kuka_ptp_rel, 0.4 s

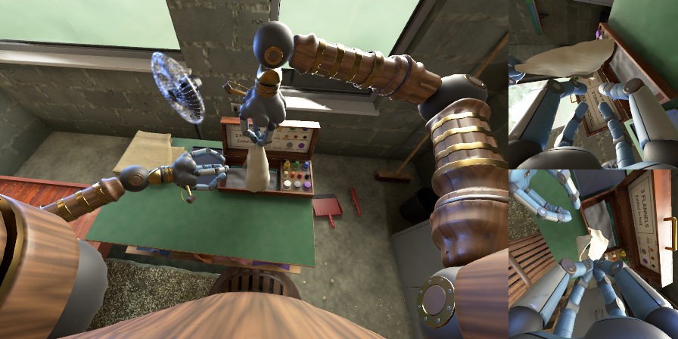R joints 27 84 -79 119 90 -97 156, 530 19 1222, 0 8 -100, 43 -90 -8, 0, tips 0 -10 179, 8 1 179, -1 10 180, -13 0 179. L joints 96 70 -125 133 94 -20 -2, 500 159 1076, 45 -80 -40, -75 -10 -65, 39, tips 0 29 178, 29 0 179, 0 -29 179, -29 0 179. Torso joints 477. Camera 103 5 1708, 53 4 -85, 7 -100 0

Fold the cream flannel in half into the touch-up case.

R: PTP_REL {A1 -0.57, A2 -0.14, A3 0.15, A4 -1.92, A5 -0.24, A6 -0.11, A7 9.38}
R: GRIP(0.0)
L: PTP_REL {A1 0.23, A2 -0.36, A3 -1.07, A4 0.87, A5 -9.29, A6 3.13, A7 9.70}
L: SET_index({index_x 1.3, index_y 0.0, index_z 0.0})
